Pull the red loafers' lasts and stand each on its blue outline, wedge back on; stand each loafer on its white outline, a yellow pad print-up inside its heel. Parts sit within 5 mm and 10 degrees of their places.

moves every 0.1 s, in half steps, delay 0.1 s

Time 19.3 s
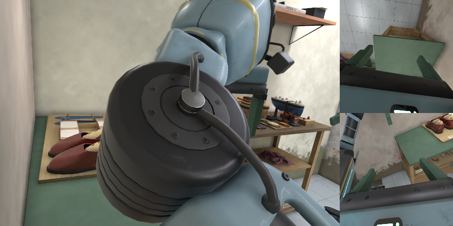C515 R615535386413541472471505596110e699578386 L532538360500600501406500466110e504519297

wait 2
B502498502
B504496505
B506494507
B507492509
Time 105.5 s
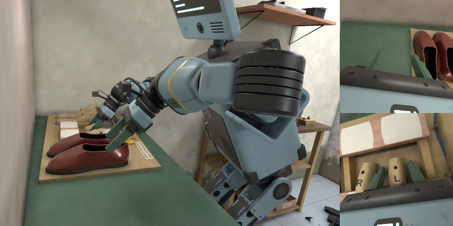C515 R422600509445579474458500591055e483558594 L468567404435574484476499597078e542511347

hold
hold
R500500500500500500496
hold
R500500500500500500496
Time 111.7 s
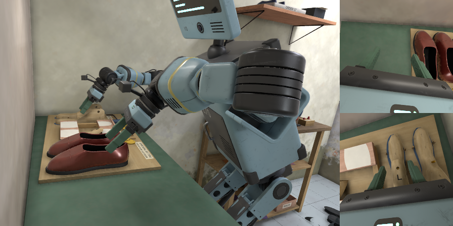C515 R402586538448583478460499592055e487548603 L468567404435574484476499597078e542511347

R542478434500506500500e482490484
R553496417498508499500
R559510409498510499500
R561516410500510500500
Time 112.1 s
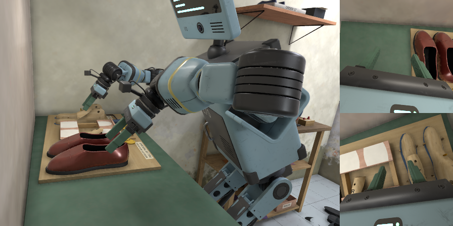C515 R411581525447583480464500593055e484546599 L468567404435574484476499597078e542511347

R558518414500508500500
R556518417498508499500
R554520418500508497500
R553522420501508498500e470520434
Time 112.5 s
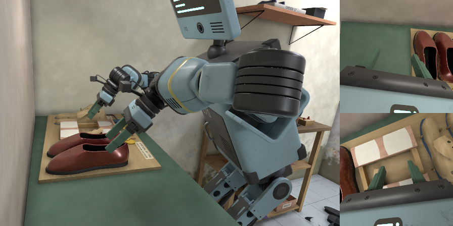C515 R423584507446583483471500596055e477551589 L468567404435574484476499597078e542511347

R541520436500506500500e477514445
R527516458500504500500
R513510482
R505504494
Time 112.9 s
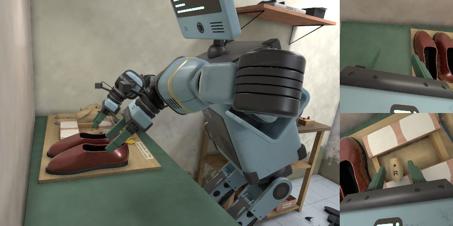C515 R432588494446583486475500597055e472555577 L468567404435575484476499597078e542511347

hold
hold
R497506500499500502500
R494512501496500505500
R491522498497500508500
